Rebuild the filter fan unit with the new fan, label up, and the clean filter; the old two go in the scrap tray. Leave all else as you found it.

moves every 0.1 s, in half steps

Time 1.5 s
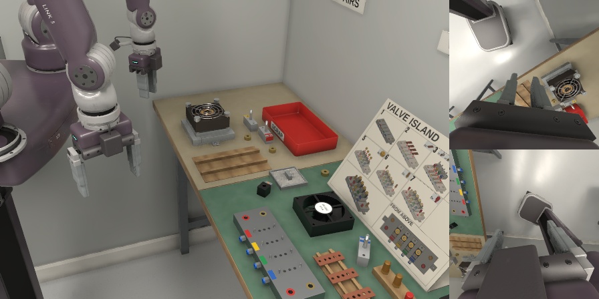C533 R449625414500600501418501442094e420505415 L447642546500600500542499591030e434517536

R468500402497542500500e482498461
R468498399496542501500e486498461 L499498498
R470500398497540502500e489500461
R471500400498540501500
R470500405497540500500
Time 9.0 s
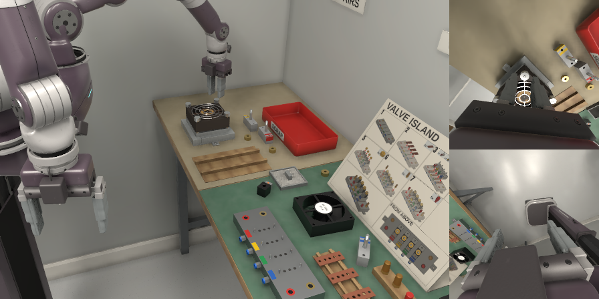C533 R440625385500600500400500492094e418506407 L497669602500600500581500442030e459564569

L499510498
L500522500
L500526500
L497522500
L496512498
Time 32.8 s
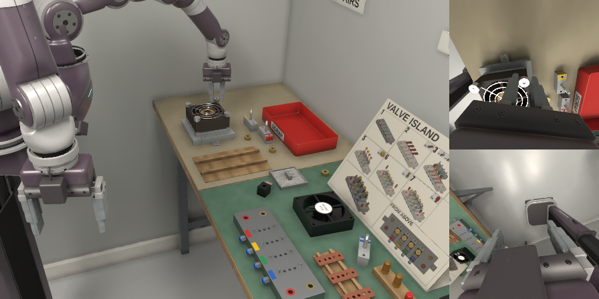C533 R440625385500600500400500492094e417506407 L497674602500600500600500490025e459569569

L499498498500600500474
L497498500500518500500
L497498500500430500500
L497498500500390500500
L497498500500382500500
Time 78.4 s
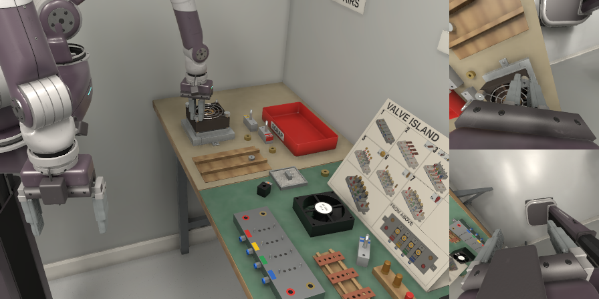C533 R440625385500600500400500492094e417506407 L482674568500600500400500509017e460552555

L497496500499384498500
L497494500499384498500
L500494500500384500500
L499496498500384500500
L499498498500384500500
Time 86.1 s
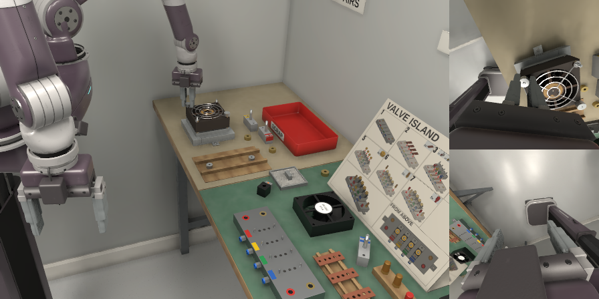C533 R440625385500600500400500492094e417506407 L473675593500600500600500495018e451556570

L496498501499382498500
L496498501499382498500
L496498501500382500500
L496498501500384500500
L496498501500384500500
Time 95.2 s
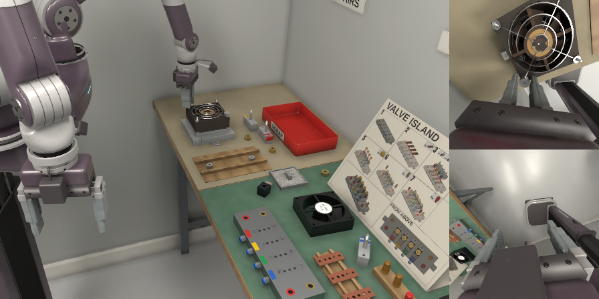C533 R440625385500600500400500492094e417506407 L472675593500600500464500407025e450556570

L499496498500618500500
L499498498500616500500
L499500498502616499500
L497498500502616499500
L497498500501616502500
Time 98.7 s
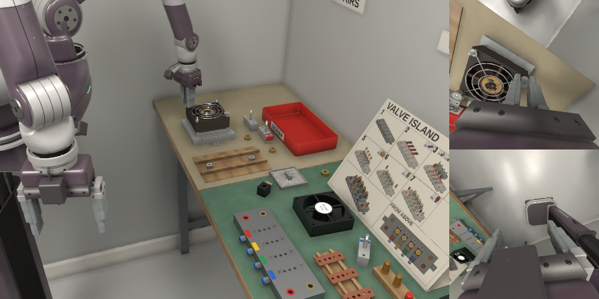C533 R440625385500600500400500492094e417506408 L473675593500600500426500567017e451555570

L498498501500384500500
L498498501500382500500
L498498501502384499500
L498498501502384499500
L498498501499384498500
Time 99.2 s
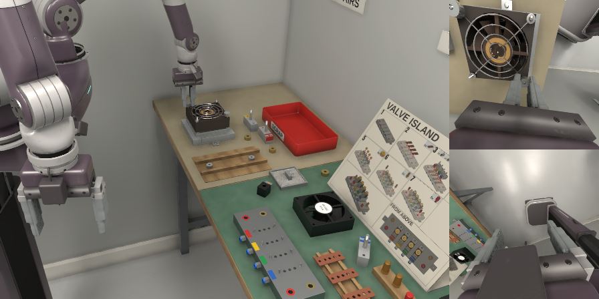C533 R440625385500600500400500492094e417506408 L473675593500600500407500463017e451556570

L498498501499382498500
L498498501502382499500
L497498500502384499500
L497498500500384500500
L497498500500384500500
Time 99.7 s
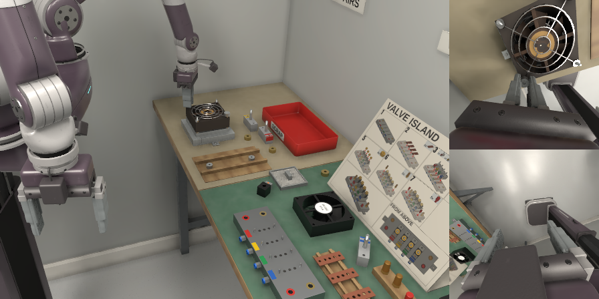C533 R440625385500600500400500492094e417506408 L473675593500600500493500400017e450555570

L497498500500384500500
L497498500500392500500
L497498500500432500500
L497498500500476500500
hold
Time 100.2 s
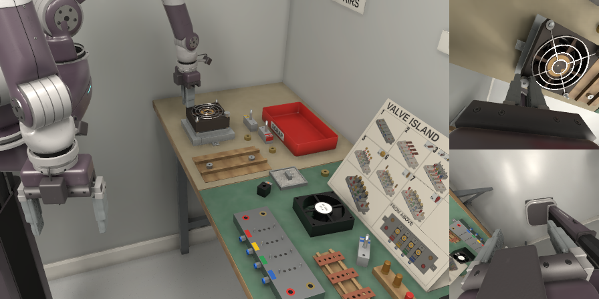C533 R440625385500600500400500492094e417506408 L473675593500600500553500415017e450555570

hold
L497498500500550500510
L497498500500600500508
L497498500500616500500
L497498500500618500500
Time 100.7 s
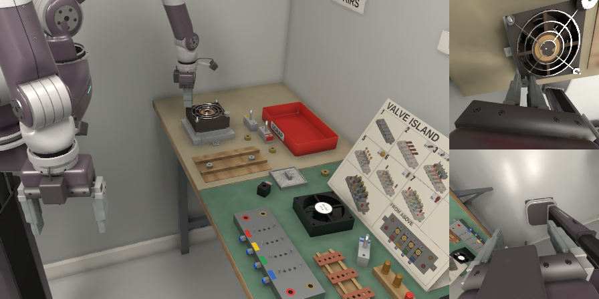C533 R440625385500600500400500492094e417506408 L473675593500600500486500401026e450556570

L497498500500618500500
L499498498502618499500
L499498498502616499500
L499498498500616500500
L499498498501616502500
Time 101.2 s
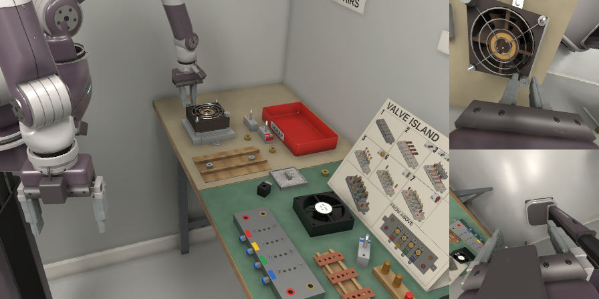C533 R440625385500600500400500492094e417506408 L473675593500600500405500469025e450555570

L497498500501618502500
L497498500500616500500
L499498498500616500500
L499498498500618500500
L499498498501616502500
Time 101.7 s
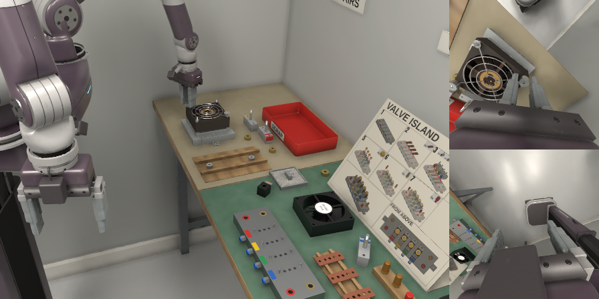C533 R440625385500600500400500492094e417506408 L473675593500600500431500572025e450556570

L497498500501616502500
L499498498500616500500
L499498498500616500500
L496498498500616500500
L496498498500616500500
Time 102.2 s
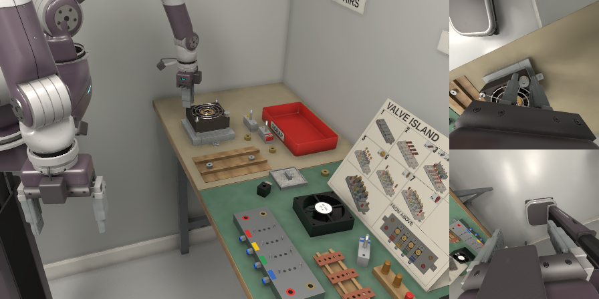C533 R440625385500600500400500492094e417506408 L472675593500600499534500594025e450556570

L499498498502618499500
L499498498502618499500
L499498498501616502500
L497498500501616502500
L499498498502616499500
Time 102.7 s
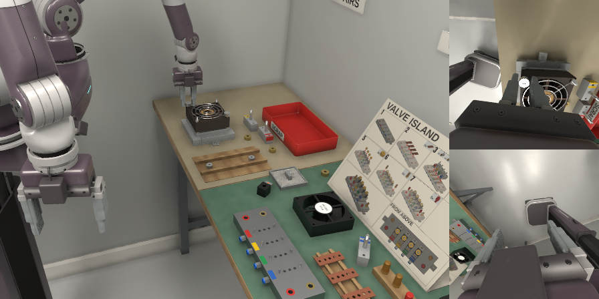C533 R440625385500600500400500492094e417506408 L472675593500600500599500511025e450556570

L499498498502616499500
L497498500500600500474
L497498500500518500500
L497498500500430500500
L497498500500390500500
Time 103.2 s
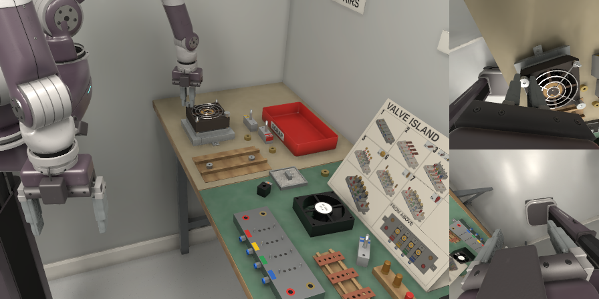C533 R440625385500600500400500492094e417506408 L473675593500600500600500495018e450556570

L497498500500382500500
L497498500499384498500
L497498500499384498500
L497498500500382500500
L497498500500384500500
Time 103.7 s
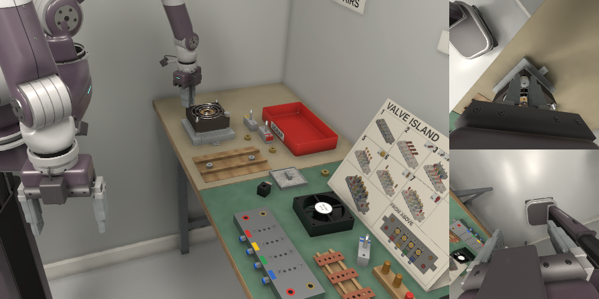C533 R440625385500600500400500492094e417506408 L473675593500600500548500588018e450556570

L497498500500384500500
L497498500500382500500
L497498500500382500500
L497498500499384498500
L497498500499384498500
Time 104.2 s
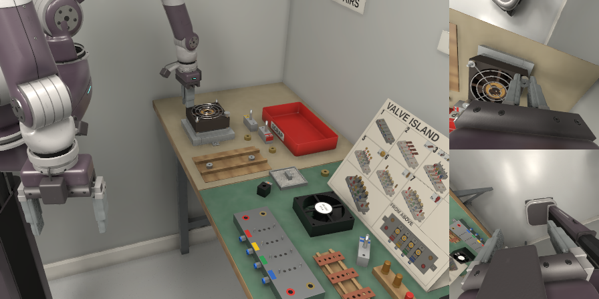C533 R440625385500600500400500492094e417506408 L473675593500600500442500582018e450556570

L497498500500384500500
L497498500500384500500
L497498500499384498500
L497498500499384498500
L497498500499384498500
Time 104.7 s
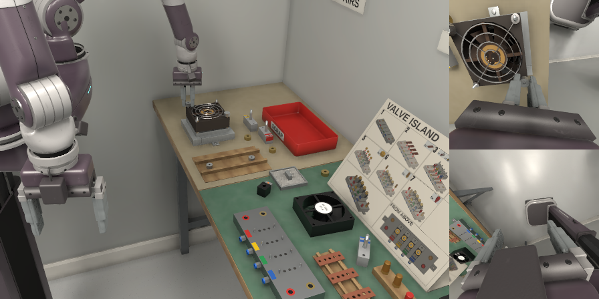C533 R440625385500600500400500492094e417506408 L473675593500600500401500484018e450556570

L497498500500384500500
L497498500500384500500
L497498500500382497500
L497498500500382500500
L497498500500384500500
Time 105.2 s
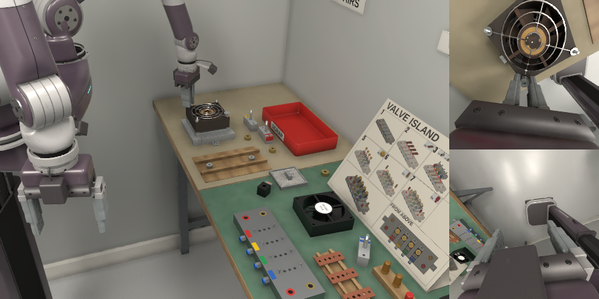C533 R440625385500600500400500492094e417506408 L473675593500600500471500404018e450556570

L497498500500384500500
L497498500500384500500
L497498500500392500500
L497498500500432500500
hold
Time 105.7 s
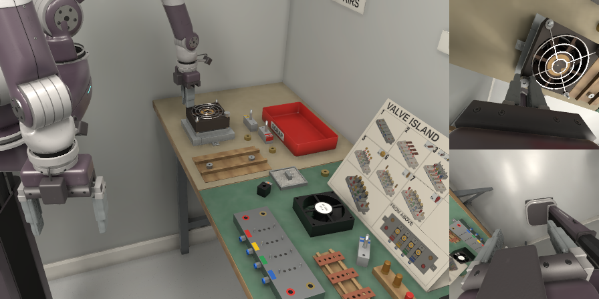C533 R440625385500600500400500492094e417506408 L473675593500600500553500415018e450556569

hold
hold
L497498500500550500510
L497498500500600500507
L500498500500616500500
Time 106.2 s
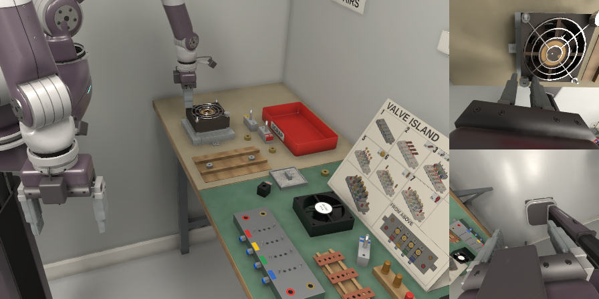C533 R440625385500600500400500492094e417506408 L472675593500600500508500400028e450556570

L500498500500616500500
L499498498500616500500
L498498497500616500500
L499498498500616500500
L497498500500618500500
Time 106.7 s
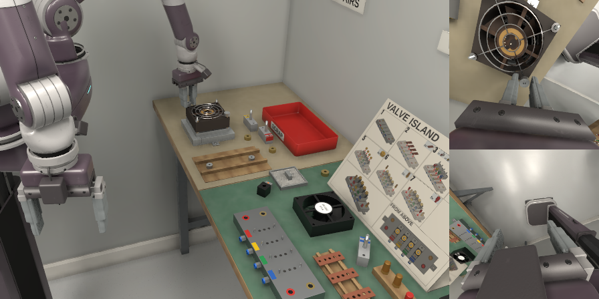C533 R440625385500600500400500492094e417506408 L473675593500600500414500449025e450556569

L497498500500616500500
L499498498500616500500
L499498498500616500500
L499498498500618500500
L499496498500618500500
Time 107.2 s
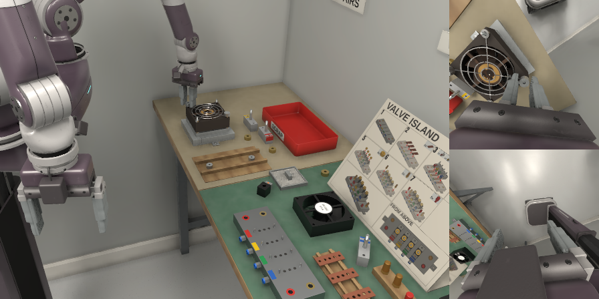C533 R440625385500600500400500492094e417506408 L473675593500600500417500555025e450556569

L497498500500616500500
L497498500500616500500
L499498498502616499500
L499498498502616499500
L499498498501616502500
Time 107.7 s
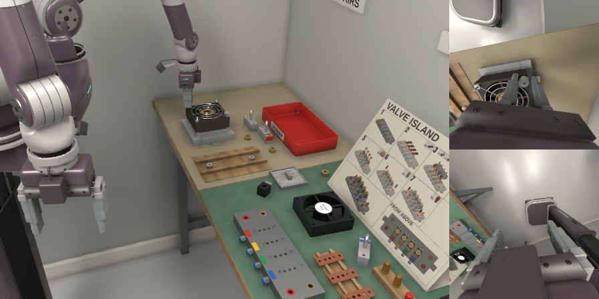C533 R440625385500600500400500492094e417506408 L473674593500600500513500599025e450556569

L499498498501616502500
L499498498500616500500
L497498500500616500500
L497498500502616499500
L499498498502618499500
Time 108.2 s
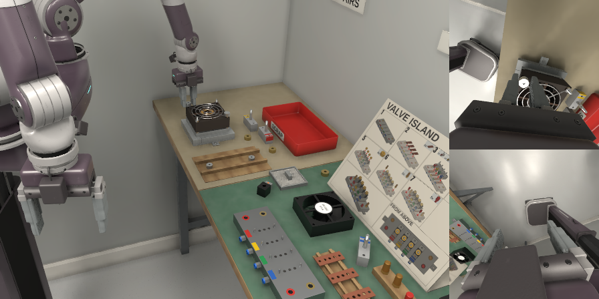C533 R440625385500600500400500492094e417506408 L473675593500600500595500532025e450556569

L499498498500616500500
L499498498501616502500
L497498500502600499474
L497496500500518500500
L499496498500430500500
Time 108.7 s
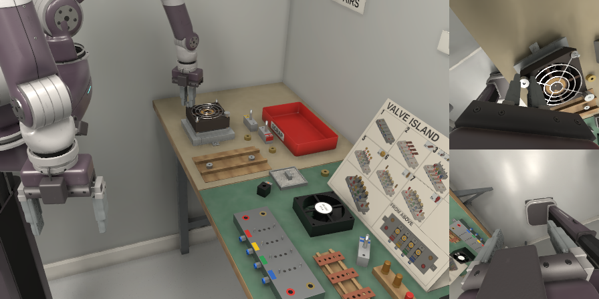C533 R440625385500600500400500492094e417506408 L473675593500600500596500473019e450556569

L499496498500390500500
L499496498500382500500
L499496498500382500500
L499496498500384500500
L499496498499382498500
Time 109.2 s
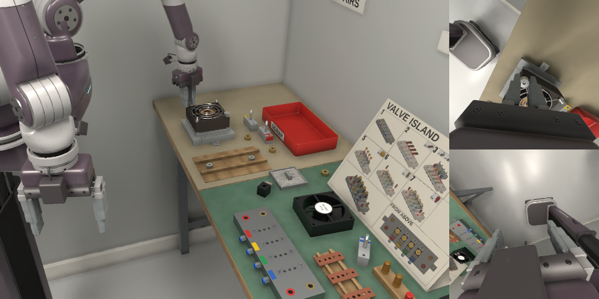C533 R440625385500600500400500492094e417506408 L472675593500600500566500575019e450556569

L499496498499382498500
L500496500500384500500
L500496500500384500500
L500496500502384499500
L500496500500382500500
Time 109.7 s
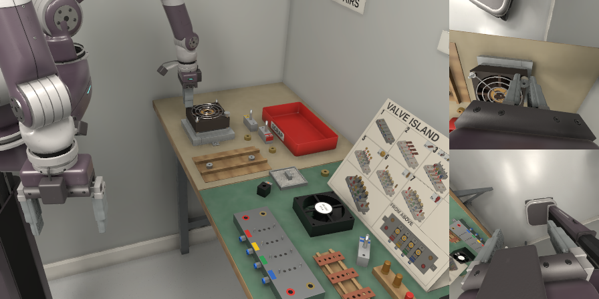C533 R440625385500600500400500492094e417506408 L472674593500600500462500593019e450556569

L500496500499384498500
L500496500502384499500
L500496500502382499500
L500496500500382497500
L498496501500384497500
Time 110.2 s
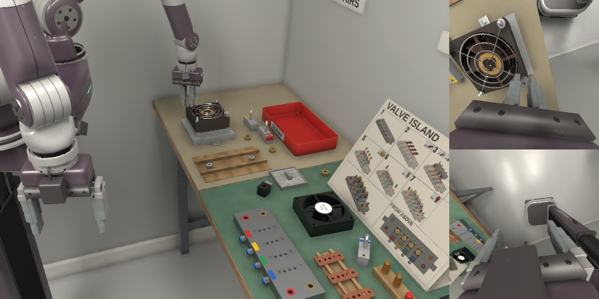C533 R440625385500600500400500492094e417506408 L473674593500600500400500506019e450556569

L498494501502384499500
L498494501502384499500
L498494501500384497500
L498492501500384497500
L498492501502384499500
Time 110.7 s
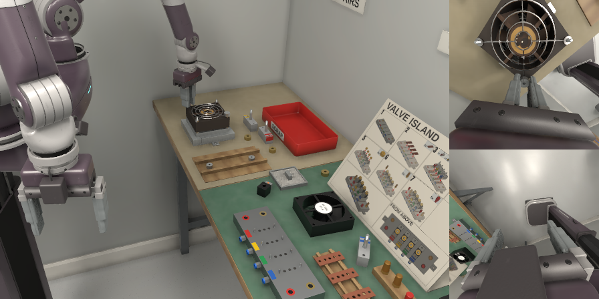C533 R440625385500600500400500492094e417506408 L473674593500600500450500413019e450556569

L498492501500382500500
L497492500502382499500
L497492500502384499500
L497492500500392500500
L497492500500432500500
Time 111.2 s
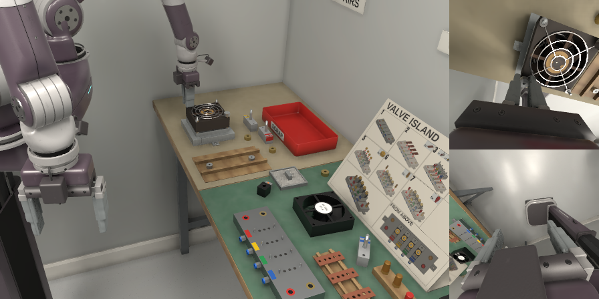C533 R440625386500600500400500492094e417506408 L473674593500600500550500413019e450556569

hold
hold
hold
L497492500502550499510
L497492500502600499507
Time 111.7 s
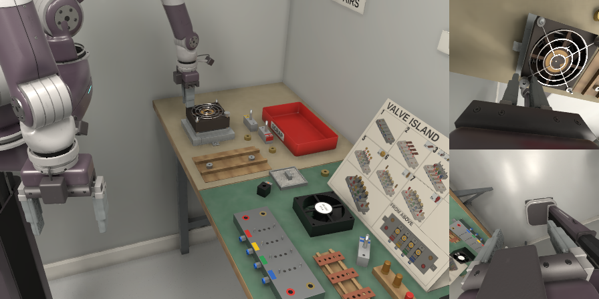C533 R440625386500600500400500492094e417506408 L473674593501600500530500405027e450555569

L497492500500618500500
L498498497500618503500
L498500497501616502500
L498500497500616500500
L499500498500616500500
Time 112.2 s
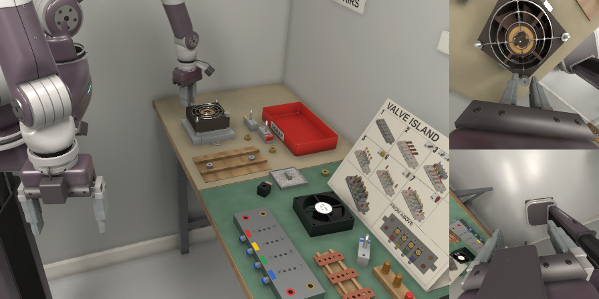C533 R440625385500600500400500492094e417506408 L473674593500600500428500431026e450555569

L499500498500618500500
L496498498500616500500
L497498500500616500500
L499498498500616500500
L499498498501616502500
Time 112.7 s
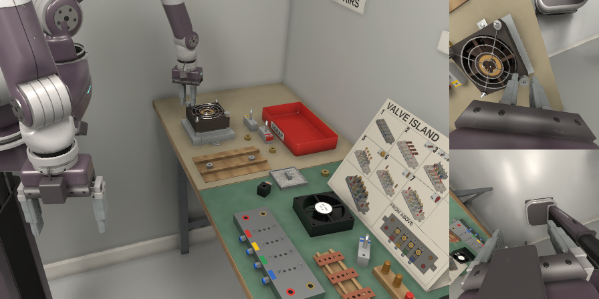C533 R440625385500600500400500492094e417506408 L473674593500600500406500535026e449555569

L499498498501616502500
L499500498500616500500
L497500500500618500500
L497498500500618500500
L499498498500616500500
